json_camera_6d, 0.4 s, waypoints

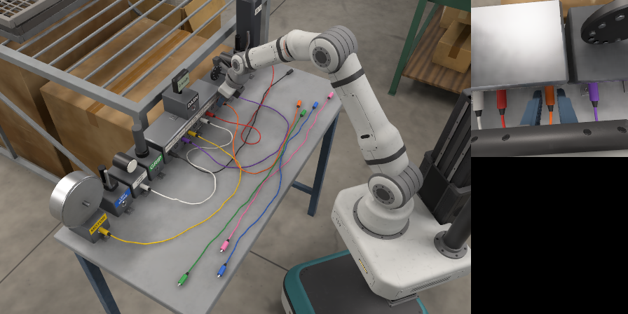R -48 -203 1612, -35 45 82, 50 -65 57, 22. Base. Camera 1956, 0 -67 -75
{"arm": {"position": [-0.048, -0.203, 1.612], "rotation": [-0.790, -0.614, -0.004, 0.503, -0.651, 0.569], "gripper": 0.022}, "base": [0.000, 0.000, 0.000]}

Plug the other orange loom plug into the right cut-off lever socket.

{"arm": {"position": [-0.040, -0.209, 1.599], "rotation": [-0.778, -0.628, 0.010, 0.525, -0.641, 0.560], "gripper": 0.022}, "base": [0.000, 0.000, 0.001]}
